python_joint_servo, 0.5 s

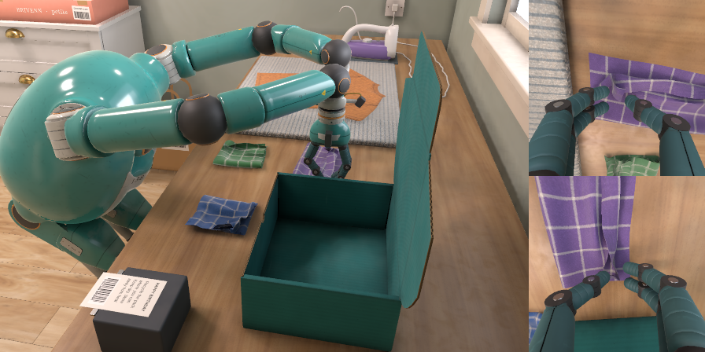R joints 139 44 -88 62 106 -91 48, 650 -75 805, 2 0 -100, 100 1 2, 17, tips 0 -18 145, 12 16 147, -12 17 147. L joints 136 49 -84 69 -76 94 -38, 634 104 808, -1 1 -100, 4 -100 -1, 19, tips 0 19 146, 12 -18 146, -12 -17 146. Torso joints 228. Base. Camera 711 -1018 1382, -19 83 -53, 98 22 0
right.servo_j([2.422, 0.763, -1.540, 1.087, 1.848, -1.593, 0.833])
right.gripper.move(0.017)
right.move_thumb(0.000, -0.018, 0.145)
right.move_index(0.012, 0.016, 0.147)
right.move_middle(-0.012, 0.017, 0.147)
left.servo_j([2.382, 0.856, -1.467, 1.196, -1.329, 1.649, -0.672])
left.gripper.move(0.019)
left.move_thumb(0.000, 0.019, 0.146)
left.move_index(0.012, -0.018, 0.146)
left.move_middle(-0.012, -0.017, 0.146)
torso.move(0.228)
base.move(0.000, 0.000, 0.000)

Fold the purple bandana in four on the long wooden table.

right.servo_j([2.416, 0.761, -1.540, 1.089, 1.844, -1.588, 0.835])
right.move_thumb(0.000, -0.017, 0.146)
left.servo_j([2.376, 0.855, -1.464, 1.202, -1.333, 1.646, -0.706])
left.gripper.move(0.020)
left.move_middle(-0.012, -0.018, 0.146)
